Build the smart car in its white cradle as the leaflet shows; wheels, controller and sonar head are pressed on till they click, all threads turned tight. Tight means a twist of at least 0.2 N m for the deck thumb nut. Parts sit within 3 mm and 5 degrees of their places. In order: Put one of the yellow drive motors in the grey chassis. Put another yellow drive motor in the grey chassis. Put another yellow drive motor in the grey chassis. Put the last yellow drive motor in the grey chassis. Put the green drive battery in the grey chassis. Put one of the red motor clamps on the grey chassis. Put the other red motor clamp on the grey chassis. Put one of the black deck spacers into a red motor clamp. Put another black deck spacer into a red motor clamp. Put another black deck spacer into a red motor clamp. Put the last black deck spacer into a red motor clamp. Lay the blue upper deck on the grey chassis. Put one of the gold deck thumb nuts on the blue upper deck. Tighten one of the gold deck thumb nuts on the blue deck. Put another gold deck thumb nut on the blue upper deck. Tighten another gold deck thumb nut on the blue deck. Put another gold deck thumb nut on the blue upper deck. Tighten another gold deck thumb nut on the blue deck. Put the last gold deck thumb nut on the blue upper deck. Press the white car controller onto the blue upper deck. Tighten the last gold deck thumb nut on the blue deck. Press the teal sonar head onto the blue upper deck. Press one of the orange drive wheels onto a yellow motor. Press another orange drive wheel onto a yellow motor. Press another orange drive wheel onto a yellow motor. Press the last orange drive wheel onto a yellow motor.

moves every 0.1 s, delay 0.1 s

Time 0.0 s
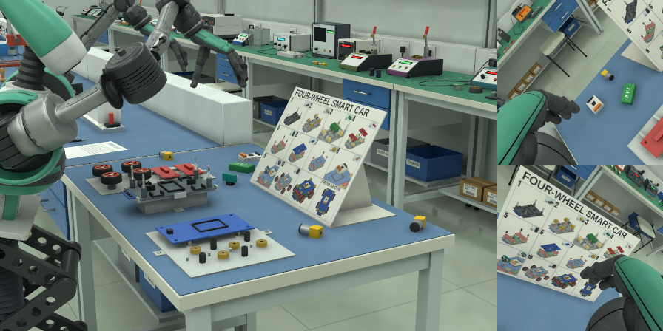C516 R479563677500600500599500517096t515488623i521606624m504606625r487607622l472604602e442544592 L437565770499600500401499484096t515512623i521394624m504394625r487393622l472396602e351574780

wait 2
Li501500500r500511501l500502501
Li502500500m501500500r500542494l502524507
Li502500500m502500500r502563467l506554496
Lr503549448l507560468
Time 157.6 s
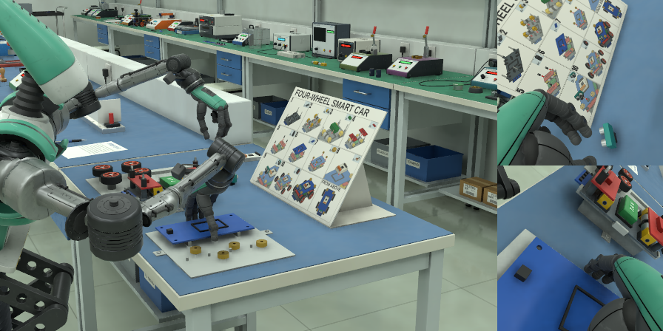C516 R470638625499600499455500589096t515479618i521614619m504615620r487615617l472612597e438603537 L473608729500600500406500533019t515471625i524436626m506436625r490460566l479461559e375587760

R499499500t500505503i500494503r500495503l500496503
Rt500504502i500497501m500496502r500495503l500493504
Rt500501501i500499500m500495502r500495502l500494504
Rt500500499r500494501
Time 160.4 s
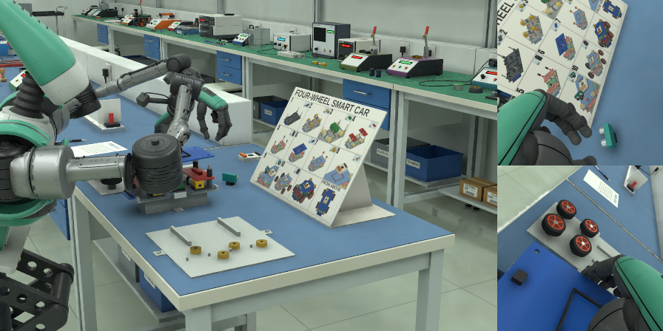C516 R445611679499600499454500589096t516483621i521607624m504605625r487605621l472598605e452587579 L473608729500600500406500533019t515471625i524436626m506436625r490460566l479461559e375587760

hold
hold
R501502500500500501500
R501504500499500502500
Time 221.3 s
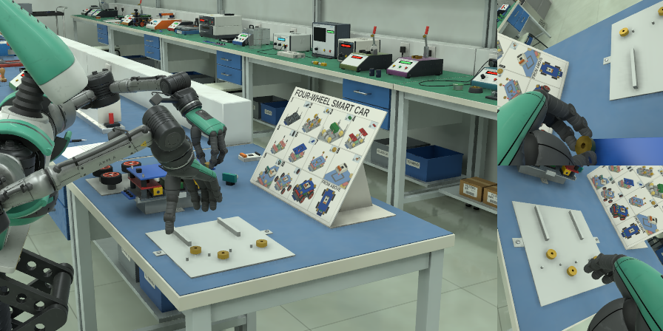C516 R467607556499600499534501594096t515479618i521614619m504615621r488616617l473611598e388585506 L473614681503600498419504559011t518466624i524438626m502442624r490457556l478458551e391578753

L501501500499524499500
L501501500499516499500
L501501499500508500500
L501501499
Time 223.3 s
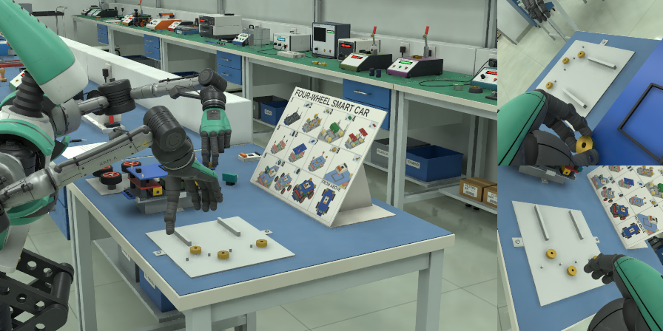C516 R467607556499600499534501594096t515479618i521614619m504615621r488616617l473611598e388585506 L473614681500600495492505600010t521465624i525437626m502444624r490457556l478458551e404583747

hold
hold
L500501499500516499500
L500501499500528499500
L500501498500525500500
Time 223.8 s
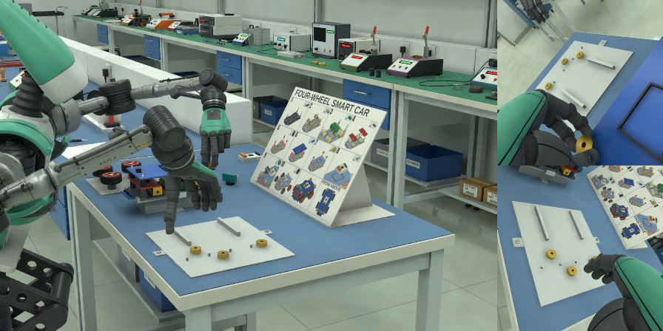C516 R467607556499600499534501594096t515479618i521614619m504615621r488616617l473611598e388585506 L473614681500600495498505600009t521465623i525437626m502444624r490457556l478458551e405583746

hold
hold
hold
L499501499500516500500i493532484m502515490e512498489
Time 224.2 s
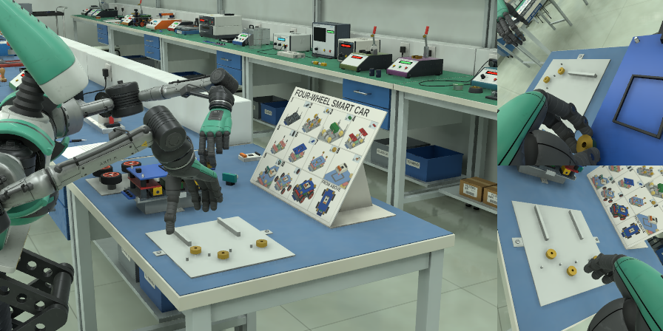C516 R467607556499600499534501594096t515479618i521614619m504615621r488616617l473611598e388585506 L474614681499600495518505598009t523465623i525437626m503445623r490457556l478458551e410584742

L499501499500528500500
L498501498500525500500
Lt487458475i493531486m500512493
Lt486457474i493531485m499509494
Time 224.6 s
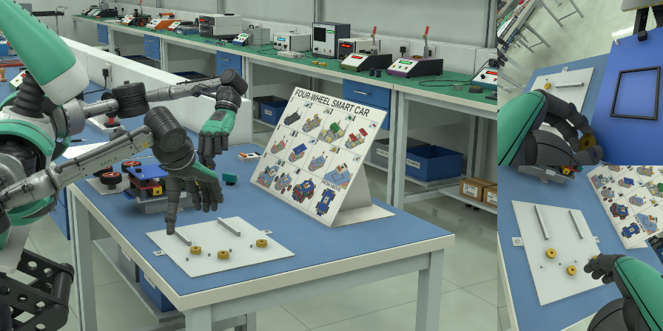C516 R467608556499600499534501594096t515479618i521614619m504615621r488616617l473611598e388586506 L474614680498600496541505591008t528465623i526436626m506447624r490457556l478458551e415583736

hold
Li493532484m500509493
R502500498500502499500 Lt492477491i497517494m501505497
R507500496500506499500 Lt501500500i500501500m501500500
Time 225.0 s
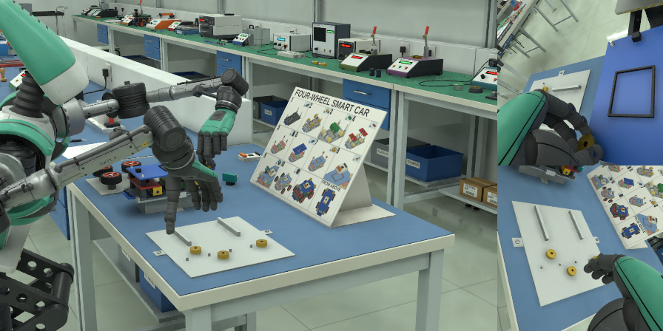C516 R467607556499600499534501594096t515479618i521614619m504615621r488616617l473611598e388585506 L474614680498600495543505590007t528464623i525436626m504447623r490457556l478458551e416583736

R516500491500512500500 L497501500500502500500t500501500i500499500m501499500
R527501487500520500500 Lt499502500i500499500m500498500
R536503482500527500500 Lt499502500i500498500m500496500
R541503480500531499500 Lt498503500i500497499m500495500
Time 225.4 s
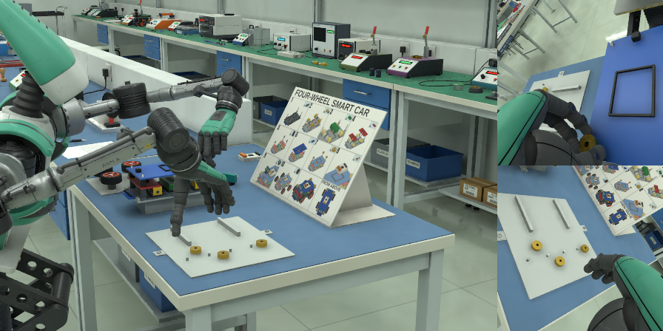C516 R473608553499600499549501587096t515479618i521614619m504615621r488616617l473611598e389586506 L474614680498600495544505590010t530466623i525434626m505448623r490457556l478458551e416583736

R544502478500533499500 Lt493510501i499492499m501484501r500500503l500501503
R545502478500533499500 Lt489513502i499491499m501480502r500501504
R544503478500533499500 L497497500t487515502i499496500m502479503r500502507l501502506
R544504479499533499500 L499493501t485511501i499502500m501494501
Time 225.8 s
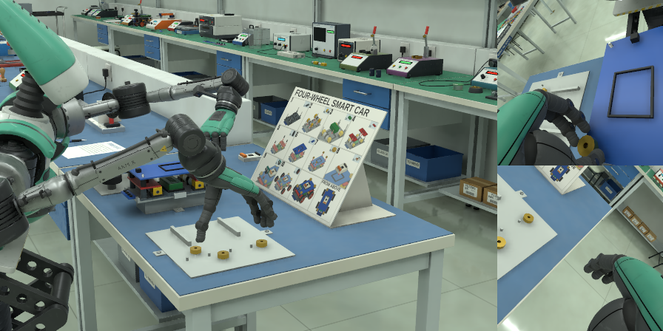C516 R490609544498600500581501558096t515479618i521614619m504615621r488616617l473611598e396587507 L473614680498600495544505589026t525472623i524427625m505434624r490458558l478459553e416583736

R541506481499529499500 L500485503500499500500t492503500i500504500m501502500r500499503l500500503
R533508485500524499500 L501477508501496500500t499497500i500503500m500505500r500500502l500500502
R521509489500516499500 L501475519501489500500t503495500r500500502e491488508
R511509494499509499500 L502481533502480500500r500501502e482490517
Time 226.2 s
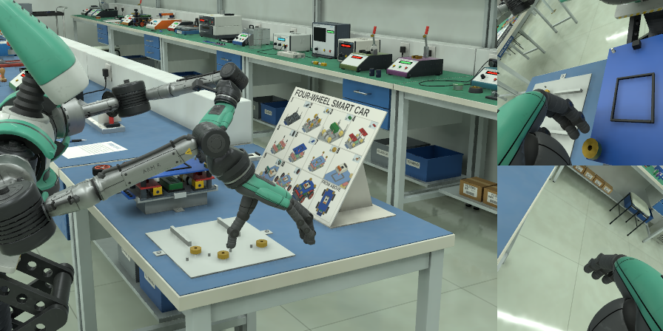C516 R506612536498600500598501522096t515479618i521614619m504615621r488616617l473611598e405589510 L474609682498600496543505590035t513480624i524430625m507429625r490459564l478460558e416582736

R504507498 L503490546502473500500l501500501e471494525
L504496554502468500500
R499501500500500500500 L504501552502469500500l500500501
R500500500 L503506543502474500500
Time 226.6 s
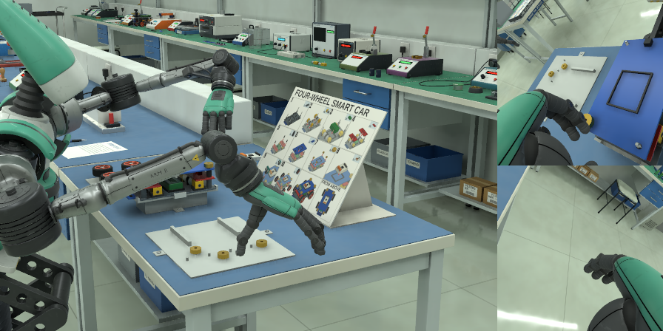C516 R509615535499600500599501514096t515479618i521614619m504615621r488616617l473611598e407590511 L475604698499600497510503599031t515477624i524430625m506430625r490459566l479461559e406579744

R500500500 L503509529502482499500
L502509516502491499500
L501507506501497500500
hold
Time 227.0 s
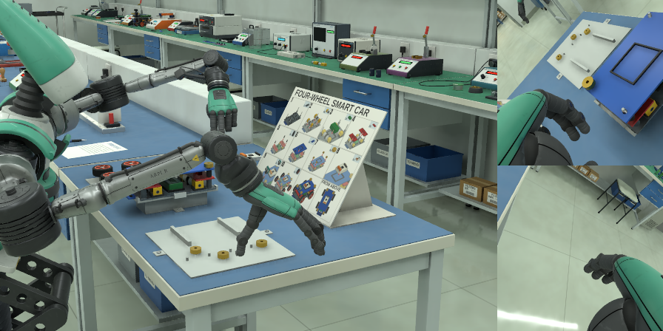C516 R509615535499600500599501514096t515479618i521614619m504615621r488616617l473611598e407590511 L476607712500600500483500598031t515477624i524430625m506430625r490460566l478461560e398581750

hold
hold
hold
B493503507
B480508519
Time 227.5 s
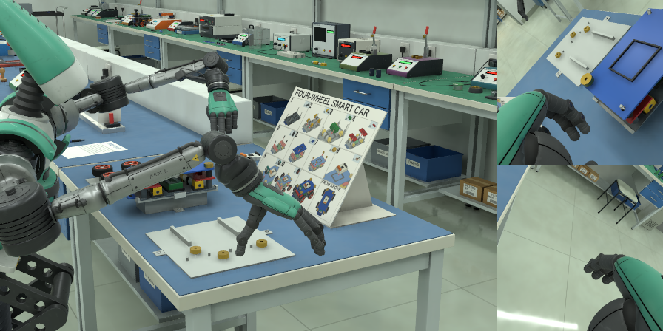C516 R509615535499600500599501514096t515479618i521614619m504615621r488616617l473611598e407590511 L476608712500600500482500598031t515477624i524430625m506430625r490460566l478461560e398581750

B465514534
B452519546
B444522554
L497499501 B440522557
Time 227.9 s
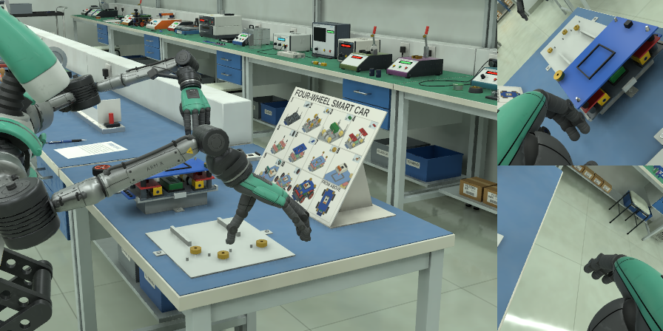C516 R502615555499600500597501524096t515479618i521614619m504615621r488616617l473611598e404590519 L452608728499600500473500596031t515477624i524430625m506430625r490460566l478461560e376581757

B442521556
B447519551
B457517543
B469512531
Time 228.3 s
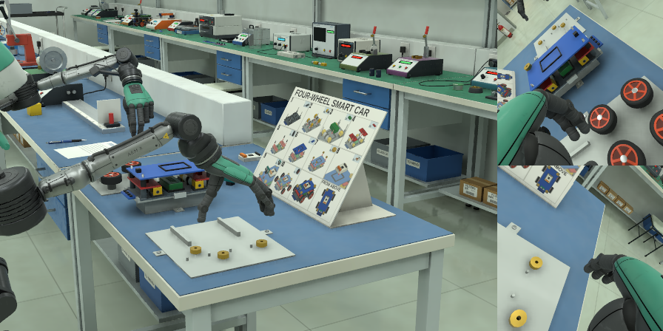C516 R487615583499600500592501538096t515479618i521614619m504615621r488616617l473611598e395590533 L411608747500600500458500591031t515477624i524430625m506430625r490460566l478461560e331581764

B484507516
hold
hold
hold
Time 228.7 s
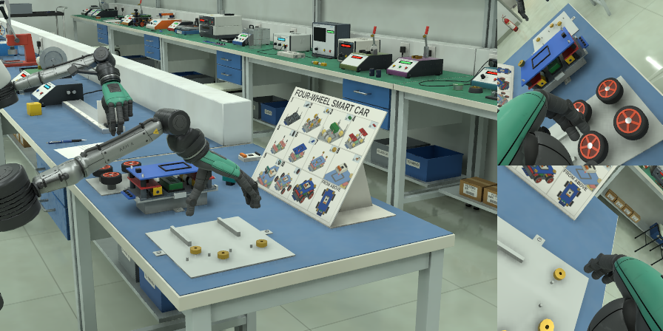C516 R483615591499600500591501542096t515479618i521614619m504615621r488616617l473611598e392590538 L400608751500600500455500589031t515477624i524430625m506430625r490460566l478461560e314581765

hold
hold
hold
hold
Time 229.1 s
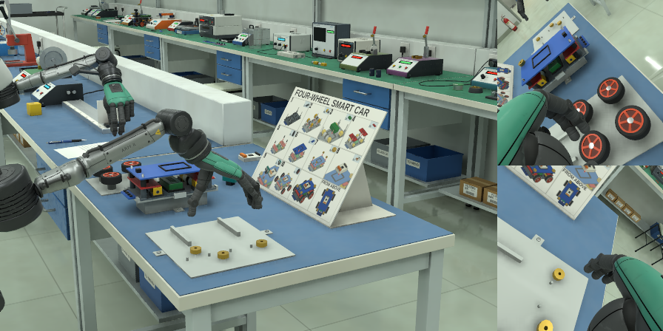C516 R483615591499600500591501542096t515479618i521614619m504615621r488616617l473611598e392590538 L400608751500600500455500589031t515477624i524430625m506430625r490460566l478461560e314581765

hold
hold
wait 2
Rt500501501i500499502m500499500r500496501l499502498
Rt500504503i501496504m501497502r499475502l500489506
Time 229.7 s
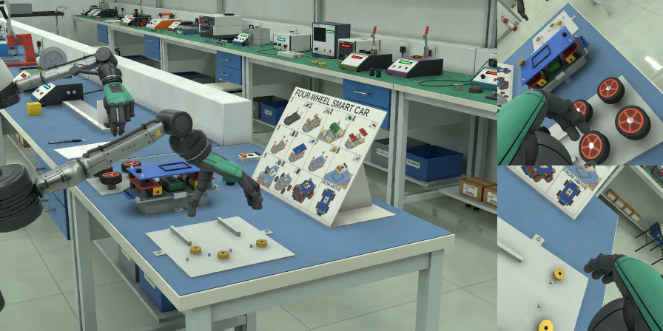C516 R483615591499600500591501542096t515479618i521614619m504615621r488615617l473611598e392590538 L401608751500600500455500589031t515477624i524430625m506430625r490460566l478461560e314581765

Rt500507504i502493504m501494503r501436484l503455507
Rt500507504i502493504m502493504r502434459l506434483
Rr502460450l505447456
Rl503477459
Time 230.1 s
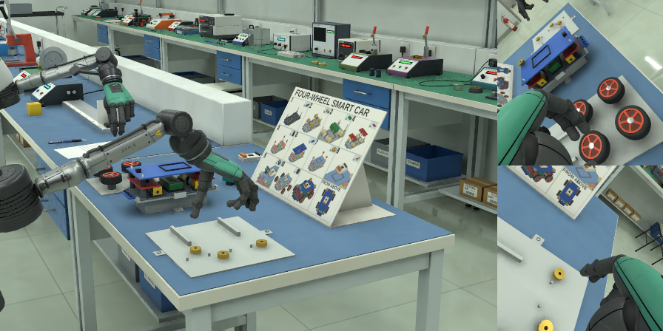C516 R483615591499600500591501542096t515486622i524608624m506608625r489544588l477548594e392590538 L401608751500600500455500589031t515477624i524430625m506430625r490460566l478461560e314581765

Rr501499488l500498478
Rr501499497
R500502500t500504501i500496501m500496500l501501496
R499510499t500510502i500490501m500490500r500500499l501500498
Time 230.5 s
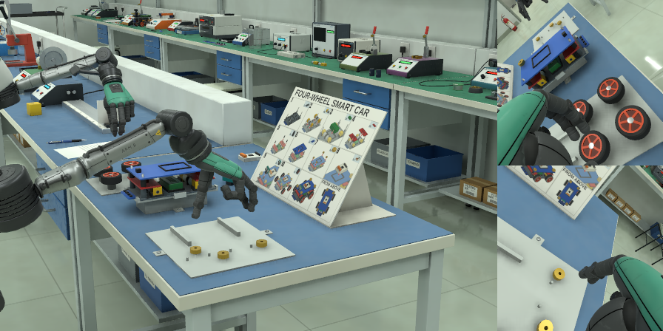C516 R483615591499600500591501542096t515487623i524604625m507607625r490540567l478539561e392590538 L401608751500600500455500589031t515477624i524430625m506430625r490460566l478461560e314581765

R499521498t500511501i500489500m500488500
R499532497t500513500m500488500
R499536497t500511500i500492499m500488500
R499529498t500511500i500489500m500488500
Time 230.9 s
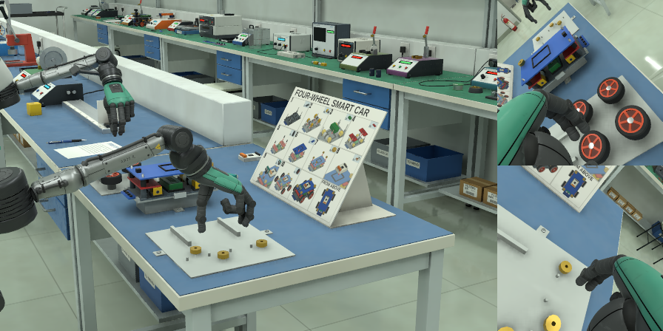C516 R483625590499600499591501542074t515503624i523591625m507592625r490540566l479539560e390590537 L401608751500600500455500589031t515477624i524430625m506430625r490460566l478461560e314581765

R499518499t500511500i500488500m500488500
R499507500t500505500i500499500m500499500
Rt500499500i500499500m500499500
Rt500502500i500497500m500497500
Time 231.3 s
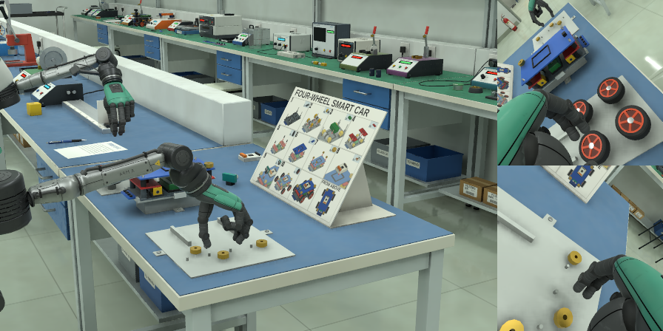C516 R483632589499600500591501542054t515513625i523582625m507582625r490540566l479539560e389591536 L401608751500600500455500589031t515477624i524430625m506430625r490460566l478461560e314581765

Ri500497500m500497500
Rt500501500i500499500
R500500500t500501500i500499500m500499500
R500502500t500506499i500496499m500496499r500500499l500500499
R500505500t500504500i500496500m500496500r499500500l500500501
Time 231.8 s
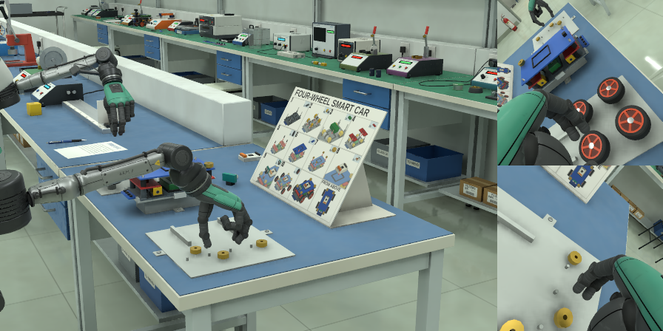C516 R483631589499600500591501542050t515514625i523579625m506579625r490540566l479539560e389591536 L401608751500600500455500589031t515477624i524430625m506430625r490460566l478461560e314581765

R500509500t500507500i500492500m500492500r499500500l500500501
R500512500t500511500i500489500m500489500r500500501
R500513500t500511500i500488500m500488500r501500500
R500511500t500509500i500495500m500495500
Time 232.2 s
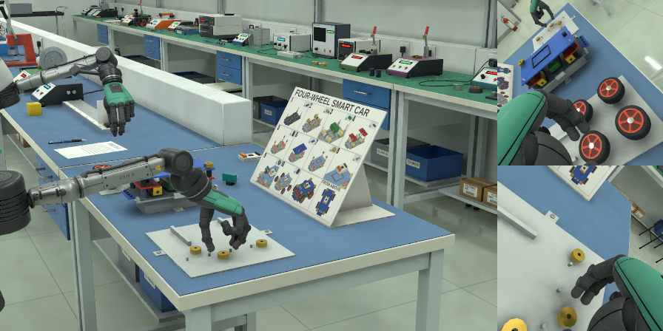C516 R483635590499600500591501542032t515522624i523570625m506570625r490540566l479539560e389591535 L401608751500600500455500589031t515477624i524430625m506430625r490460566l478461560e314581765

R500507500t500503500i500496500m500496500
R499505499i500499500l500500499
Rt501506498i500495499m500495498r500500498l500500498
Rt501509497r500500497l501500497
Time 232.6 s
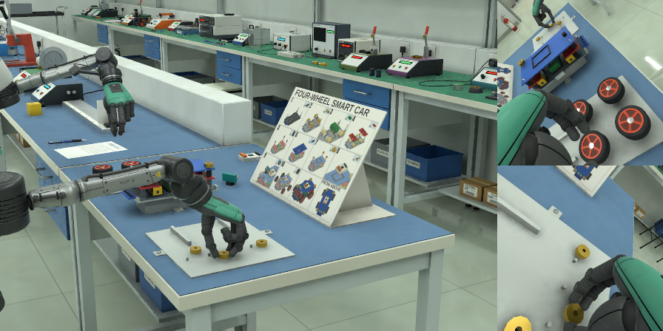C516 R483638590499600500591501542020t515529625i524563625m506563626r491540566l479539560e389591535 L401608751500600500455500589031t515477624i524430625m506430625r490460566l478461560e314581765

Rt501511497i499494498m499494498
Rt501512497r500500497l501500497
Rt501513497i499494498m500494498r500500497
R500500500t501514496i499493498m500493498l500500498
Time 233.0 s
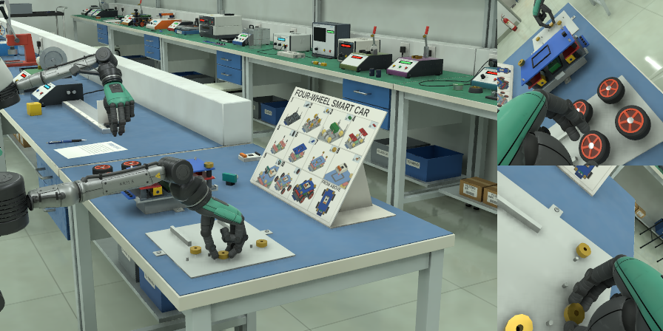C516 R483639589499600500591501542018t515530624i524562625m506562625r491540563l479539557e388591535 L401608751500600500455500589031t515477624i524430625m506430625r490460566l478461560e314581765

Rt501515495r499500497l500500498
hold
R500498500t501516495i499492498m500492497r500501497l500501498
R500496500
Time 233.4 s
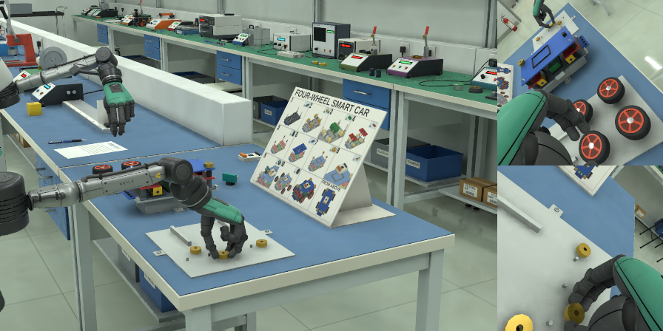C516 R483638589499600500591501542017t516530624i524562625m506562625r490540559l479539554e388591535 L401608751500600500455500589031t515477624i524430625m506430625r490460566l478461560e314581765

R500490500
R500485501r499501499l500501499
R497479504500496500500
R493477509500490500500
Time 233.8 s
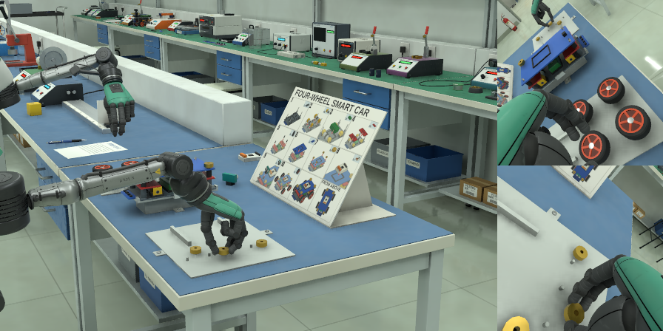C516 R483635589499600500591501542017t515530624i524562625m507562625r490541557l479541552e389591535 L401608751500600500455500589031t515477624i524430625m506430625r490460566l478461560e314581765

R487478517500481500500r500501499l500501499
R481481524500473500500
R477484529500467500500
R476485531500465500500
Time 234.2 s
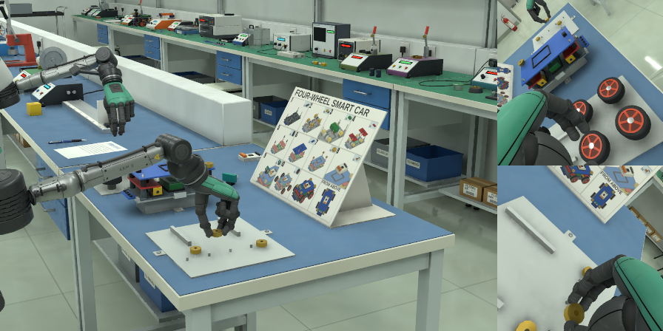C516 R478627596499600499578501562017t515530624i524562625m507562625r490542556l478542551e389591536 L401608751500600500455500589031t515477624i524430625m506430625r490460566l478461560e314581765

R475487533500464500500
R475487533500463500500
R475487533500463501500e519503518
R476486533500463501500
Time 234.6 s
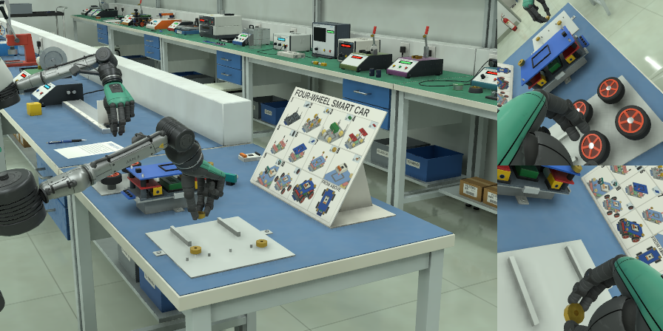C516 R469621609500600499539501592017t515530624i524562625m507562625r490542556l478542551e394592540 L401608751500600500455500589031t515477624i524430625m506430625r490460566l478461560e314581765

R476486533500464500500
R475487532500464500500
R475487532500464500500
R475487532500463501500
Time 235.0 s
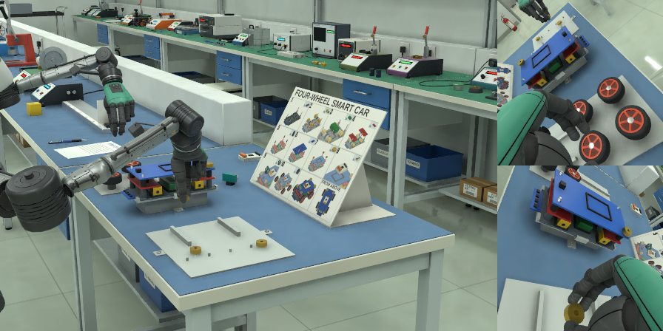C516 R459616622500600499489501599017t515530624i524562625m507562625r490542556l478542551e403594549 L401608751500600500455500589031t515477624i524430625m506430625r490460566l478461560e314581765

R475487533500463501500
R475486533500464501500e520496540
R475486533500464500500e518493542
R475486532500464500500e515493543
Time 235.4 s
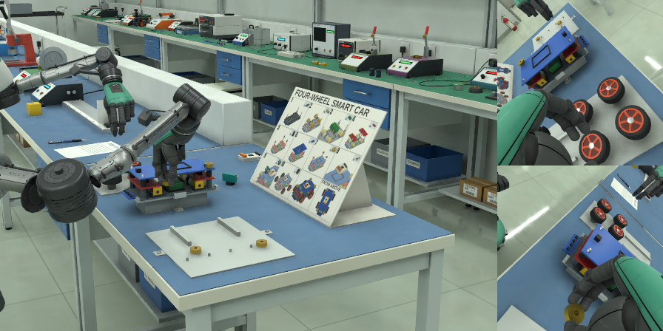C516 R449611635500600500441500581017t515530624i524562625m507562625r490542556l478542551e412594564 L401608751500600500455500589031t515477624i524430625m506430625r490460566l478461560e314581765

R475487533500464500500e513487544
R475487533499464500500e509479542
R476488532499465500500e505468538
R477491530500467501500t501515496m499491496r500501499e501460535
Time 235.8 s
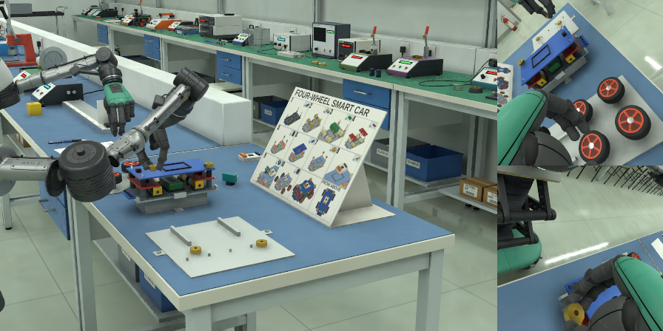C516 R440605649500600500409500542017t515530624i524562625m507562625r490542556l478542551e418589581 L401608751499600500455500589031t515477624i524430625m506430625r490460566l478461560e314581765

R482499523500474501500e498468526
R487507516500481500500e498483518
R493513508500490500500e499495508
R498513503e500500501
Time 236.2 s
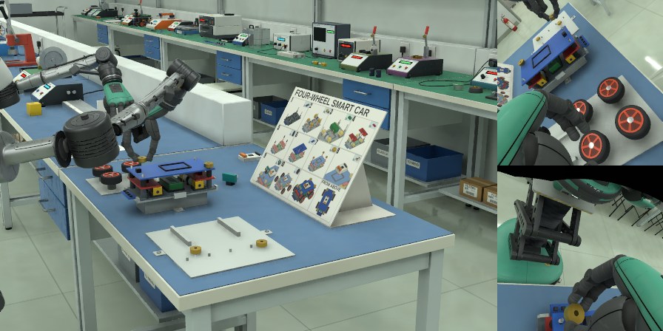C516 R432604659499600499400499506017t515530624i524561625m506562625r490543556l478542551e418577592 L401608751500600500455500589031t515477624i524430625m506430625r490460566l478461560e314581765

R500508500
hold
hold
Rt501514496m500493497
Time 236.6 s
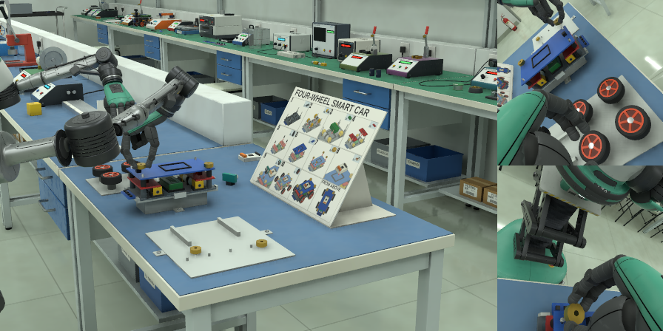C516 R432608660499600499400499502017t515530624i524561625m506562625r490543556l478542551e418577593 L401608751500600500455500589031t515477624i524430625m506430625r490460566l478461560e314581765

hold
R500500499
R501502499
R501504499
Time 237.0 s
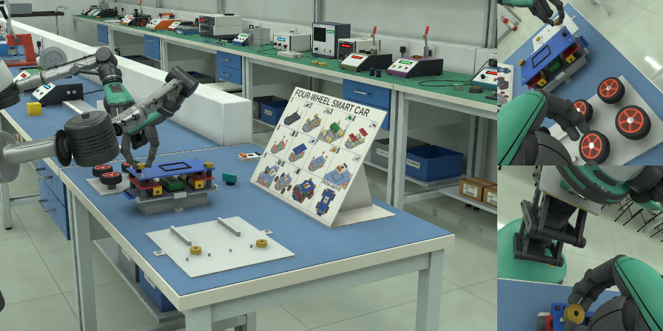C516 R432608660499600499400499503017t515530624i524561625m506562625r490543556l478542551e418577593 L401608751500600500455500589031t515477624i524430625m506430625r490460566l478461560e314581765

R501506500
R501507500
R501506500
R500504499
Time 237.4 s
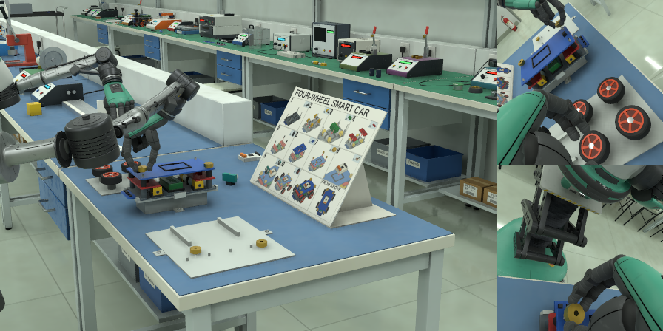C516 R432611659499600499400499503017t515530624i524561625m506562625r490543556l478542551e418578592 L401608751500600500455500589031t515477624i524430625m506430625r490460566l478461560e314581765

R499503499
R499502500
R500502500
R500502500
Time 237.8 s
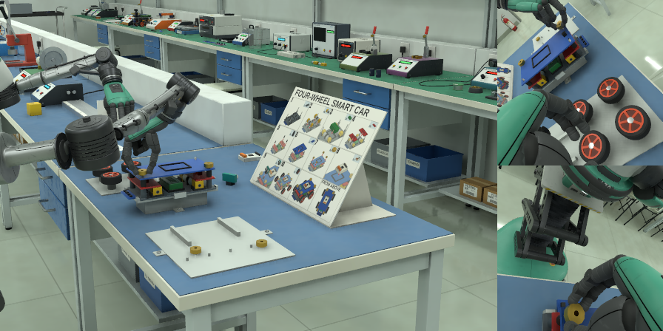C516 R432612659499600499400499503017t515530624i524561625m506562625r490543556l478542551e418579592 L401608751500600500455500589031t515477624i524430625m506430625r490460566l478461560e314581765

hold
hold
R500500500500524500500e498499478
R500501500500549499500
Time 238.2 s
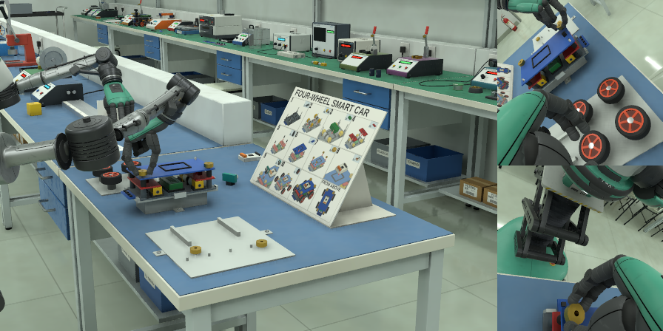C516 R432613659499600499400499503017t515530624i524561625m506562625r490543556l478542551e418579592 L401608751500600500455500589031t515477624i524430625m506430625r490460566l478461560e314581765

R500500499500563499500
R500500499501564500500e486500441
R500500500501565500500t503515496
R500500500501565500500
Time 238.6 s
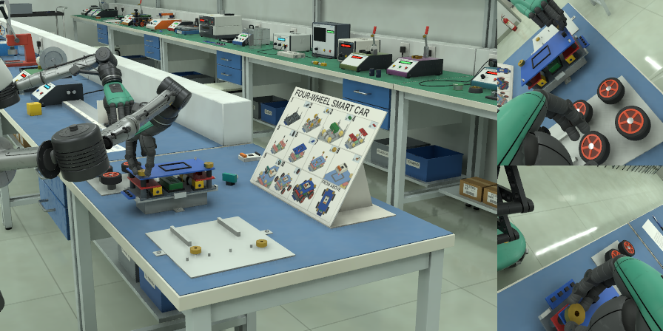C516 R432613659500600498428501569017t514530624i524561625m506562625r490543556l478542551e415579573 L401608751500600500455500589031t515477624i524430625m506430625r490460566l478461560e314581765

R500500500501562500500e480493460
R500500500501558500500
R500500500501556499500
R500501500501556499500
